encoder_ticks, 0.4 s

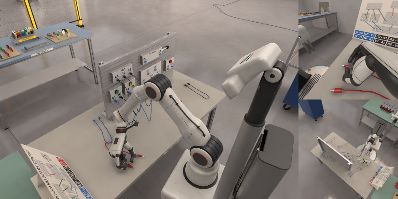R joints 7 45 102 12 87 -132, 440 80 14, -55 3 -83, 5 100 1, 10, tips 24 44 154, 25 89 157, 9 62 105, -14 57 94, -30 56 85. Torso joints 531. Base. Camera -31 654 1093, 40 -67 -63, -85 -52 1
2125,2562,3205,2181,3036,545,10,24,44,154,25,89,157,9,62,105,-14,57,94,-30,56,85,531,0,0,2048

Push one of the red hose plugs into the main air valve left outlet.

2125,2582,3199,2188,3022,541,10,24,44,154,24,89,156,9,62,106,-14,57,93,-30,56,84,531,0,0,2048
